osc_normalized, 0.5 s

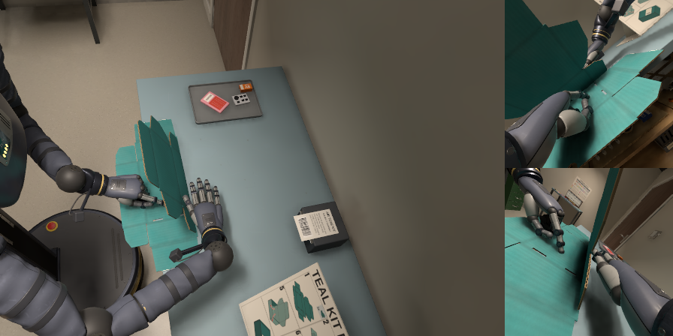R 513 -117 855, 0 36 -93, 2 93 36, 26, tips 52 107 72, 27 143 96, 4 153 102, -17 145 98, -39 121 88. L 361 -41 843, 39 -8 -92, -90 15 -40, 0, tips 33 -80 92, 31 -113 120, 6 -40 64, -10 -38 59, -22 -38 55. Camera 429 -511 1873, 24 45 -86, 96 -25 14

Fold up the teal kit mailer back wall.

[-0.149, -0.065, -0.071, -0.210, 0.005, -0.101, 0.37, 0.007, -0.007, 0.012, 0.000, 0.000, 0.000, 0.000, 0.000, 0.000, 0.000, 0.000, 0.000, 0.000, 0.000, 0.000, 0.003, -0.006, -0.001, 0.000, 0.000, 0.000, 1.00, -0.005, 0.012, 0.013, -0.010, 0.015, -0.003, 0.000, 0.000, 0.000, 0.000, 0.000, 0.000, 0.000, 0.000, 0.000]
